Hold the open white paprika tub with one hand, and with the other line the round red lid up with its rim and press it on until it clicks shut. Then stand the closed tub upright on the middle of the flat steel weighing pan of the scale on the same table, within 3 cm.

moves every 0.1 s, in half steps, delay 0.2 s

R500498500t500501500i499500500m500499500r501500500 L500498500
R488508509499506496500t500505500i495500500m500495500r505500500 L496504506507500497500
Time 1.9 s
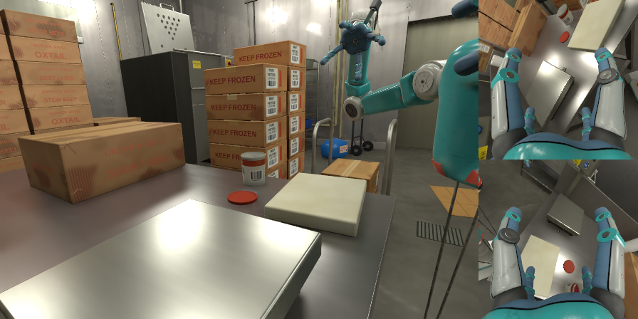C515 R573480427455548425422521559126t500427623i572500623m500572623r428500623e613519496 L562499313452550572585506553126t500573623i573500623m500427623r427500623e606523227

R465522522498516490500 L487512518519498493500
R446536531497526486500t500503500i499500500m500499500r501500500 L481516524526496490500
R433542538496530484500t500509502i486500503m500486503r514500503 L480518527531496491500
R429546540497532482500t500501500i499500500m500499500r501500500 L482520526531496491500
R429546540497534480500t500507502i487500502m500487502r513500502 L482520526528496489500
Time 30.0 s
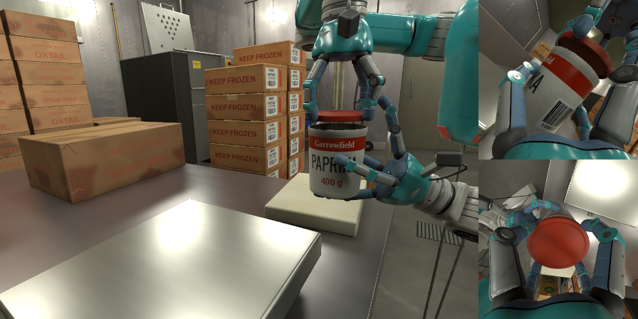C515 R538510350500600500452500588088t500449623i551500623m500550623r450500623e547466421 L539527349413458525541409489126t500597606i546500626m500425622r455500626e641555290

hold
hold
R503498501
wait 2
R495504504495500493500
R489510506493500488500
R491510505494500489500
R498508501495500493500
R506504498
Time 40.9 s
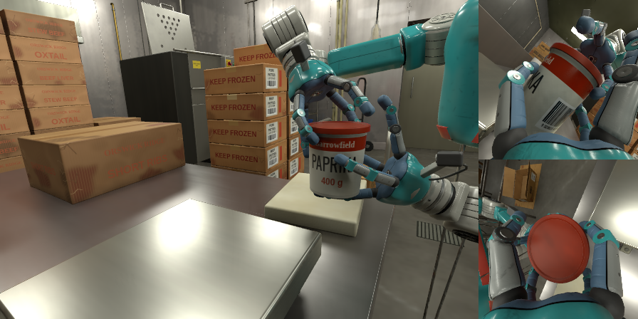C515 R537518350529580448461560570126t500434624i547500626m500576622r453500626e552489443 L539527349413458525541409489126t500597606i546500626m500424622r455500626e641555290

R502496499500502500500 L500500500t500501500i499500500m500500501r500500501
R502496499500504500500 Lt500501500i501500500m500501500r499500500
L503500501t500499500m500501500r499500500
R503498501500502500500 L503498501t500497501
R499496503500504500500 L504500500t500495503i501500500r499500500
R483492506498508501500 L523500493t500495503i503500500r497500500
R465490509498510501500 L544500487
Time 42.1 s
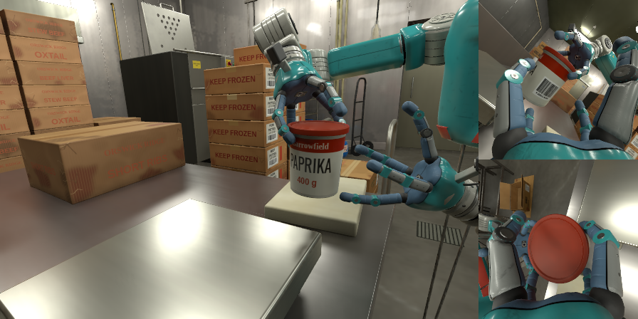C515 R527519350519580443476560576126t500434624i547500626m500576622r453500626e552488443 L553529345413458525540409489126t500584616i559500626m500428623r441500626e655557284

R465506477498538501500 Lt500494502r496500498
R465506477498538501500 L502498499t500496501i502500499
R465506477500538500500 Lt500498501
R465504477500536500500 Lr499500500
R464502477501536502500 Li501500500r499500500
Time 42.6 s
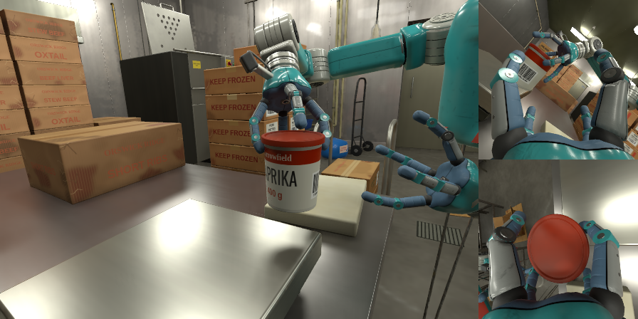C515 R517521344497580440504560580126t500434624i547500626m500576622r453500626e550488439 L557529344413458525541409489126t500570622i568500624m500431623r432500623e658557283

R461502481501538502500
R461500481498538501500
R460500479498538501500
R458500480501538502500
R458498480501538502500
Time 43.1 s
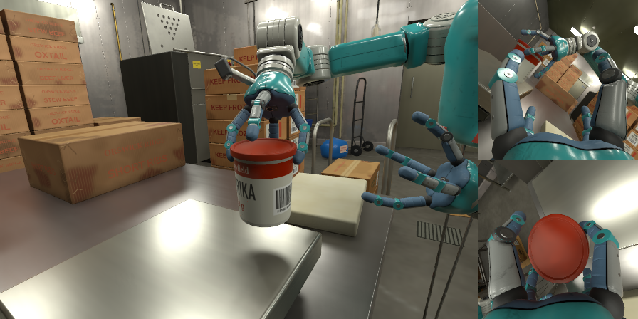C515 R505523338477580444531560573126t500434624i547500626m500576622r453500626e549487431 L557529344413458525541409489125t500570623i569500623m500431623r431500623e658557283

R459498481500538500500
R457496482500536500500
R456496480501538502500
R458498480501538502500
R461500483500536500500
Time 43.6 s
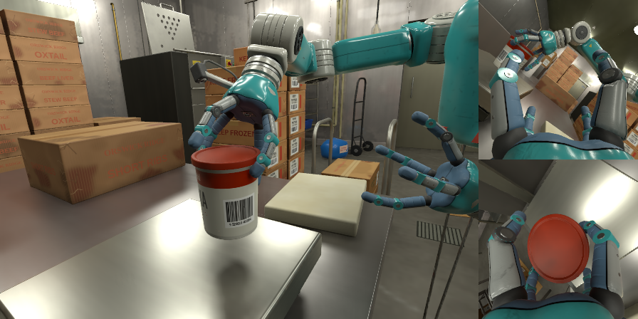C515 R492524332459580457555560558126t500434624i547500626m500576622r453500626e548485418 L557529344413458525541409489125t500570623i569500623m500431623r431500623e658557283

R465508486500526500500
R467516487501514502500
R472522489499506503500
R479522491
R490514497500500500500
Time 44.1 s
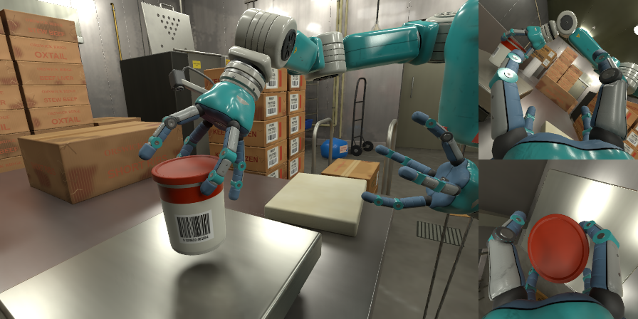C515 R481528328450580468567560543126t500434624i547500626m500576622r453500626e549485404 L557529344413458525541409489125t500570623i569500623m500431623r431500623e658557283

hold
R503494501
hold
hold
R502498499
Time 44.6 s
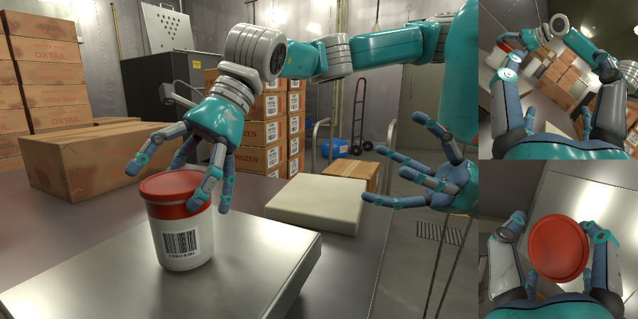C515 R479531327450580468567560543126t500434624i547500626m500576622r453500626e550486402 L557529344413458525541409489125t500570623i569500623m500431623r431500623e658557283

R502504499
R503506501
R503506501
R503504501
R503506501
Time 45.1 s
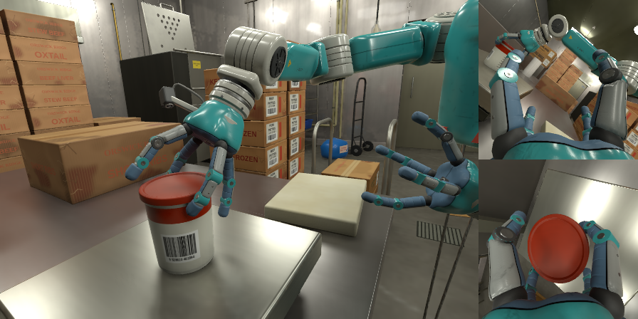C515 R479533327450580468567560543126t500434624i547500626m500576622r453500626e550487402 L557529344413458525541409489125t500570623i569500623m500431623r431500623e658557283

R503508501
R503510501
R502496499
hold
hold
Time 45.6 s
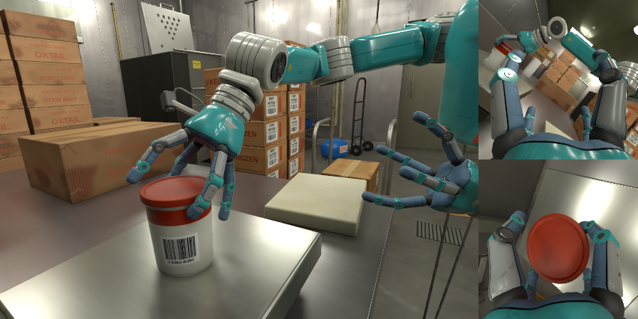C515 R479533327449580467567561543126t500434624i547500625m500576622r454500625e550487402 L557529344413458525541409489125t500570623i569500623m500431623r431500623e658557283

hold
R503498501
hold
Ri511500500r489500500
Ri515500499r485500499
Ri518500497r482500497
Ri514500498r486500498
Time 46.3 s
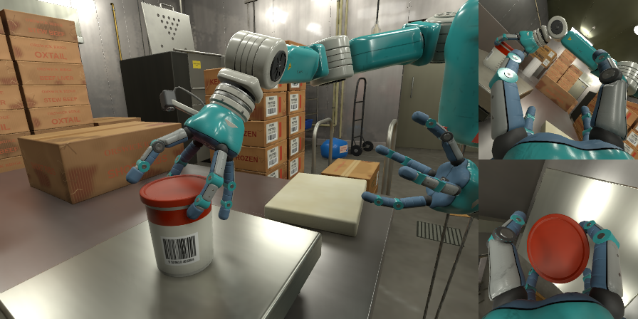C515 R479533327450580468567560543126t500434624i554500626m500576622r447500626e550487402 L557529344413458525541409489125t500570623i569500623m500431623r431500623e658557283

Ri510500498r491500499
Ri505500499
Ri501500500
hold
hold
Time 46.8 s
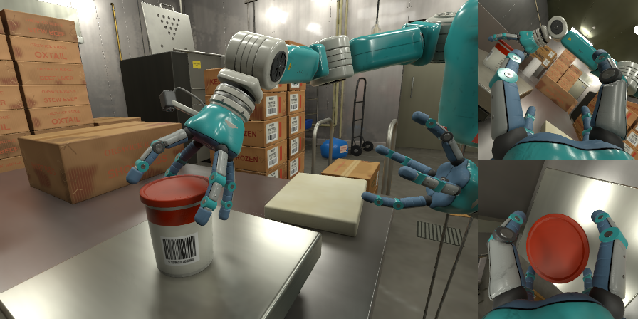C515 R479533327449580468567560543126t500433623i568500624m500576622r432500624e550487402 L557529344413458525541409489125t500570623i569500623m500431623r431500623e658557283

hold
R511482507
R519466512
R523460517
R525458516
R527448515
R530438516
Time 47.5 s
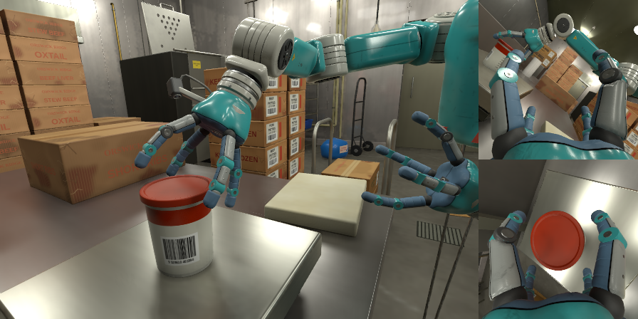C515 R483527330449580468567560543126t500433623i568500624m500576622r432500624e548484409 L557529344413458525541409489125t500570623i569500623m500431623r431500623e658557283

R533432520
R534430521
R528438517
R520456514
R511476507
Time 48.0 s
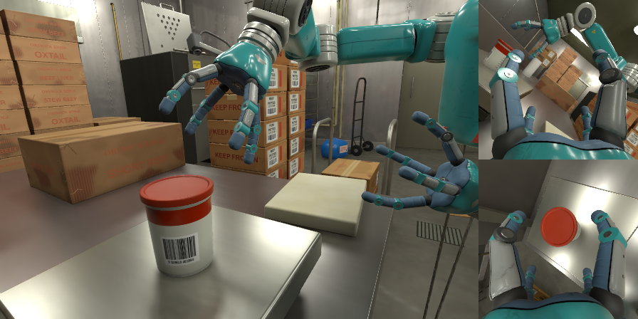C515 R491509335449580468567560543126t500433623i568500624m500576622r432500624e547476418 L557529344413458525541409489125t500570623i569500623m500431623r431500623e658557283

hold
R502496499
hold
hold
hold
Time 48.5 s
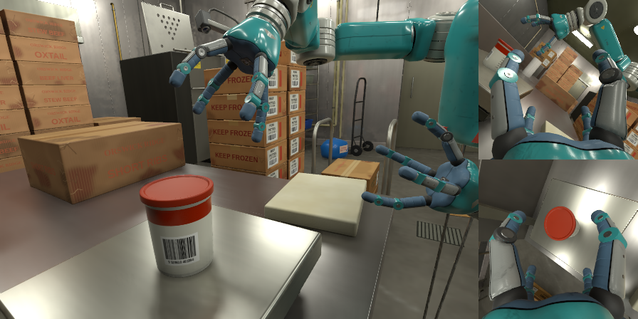C515 R493506336450580468567560543126t500433623i568500624m500576622r432500624e547474419 L557529344413458525541409489125t500570623i569500623m500431623r431500623e658557283

hold
hold
hold
hold
hold
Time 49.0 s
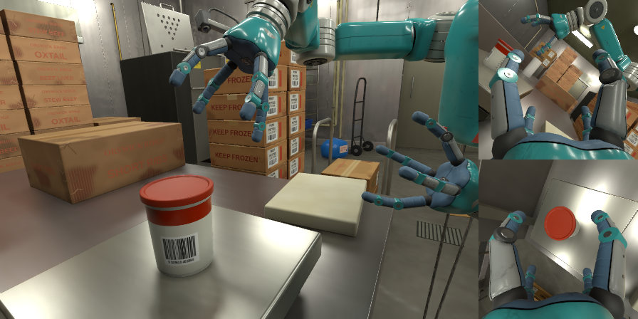C515 R493506336450580468567560543126t500433623i568500624m500576622r432500624e547474419 L557529344413458525541409489125t500570623i569500623m500431623r431500623e658557283

done
